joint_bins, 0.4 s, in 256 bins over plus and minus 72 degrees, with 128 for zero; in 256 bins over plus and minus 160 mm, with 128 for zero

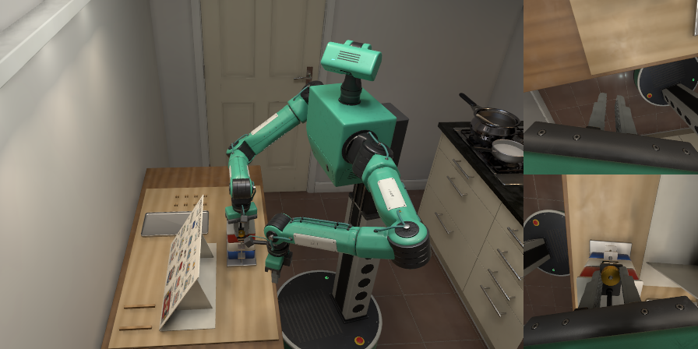R joints 55 2 -72 93 -126 105 166, 485 107 187, 0 0 -100, 100 6 0, 27. L joints 104 77 -121 123 83 -74 13, 439 398 242, 0 0 -100, -55 -83 0, 14. Torso joints 829. Base. Camera 760 1292 1308, -23 -79 -57, -96 27 2

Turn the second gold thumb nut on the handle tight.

128 128 128 128 128 128 129 97 128 128 128 128 128 128 128 33 128 128 128 128
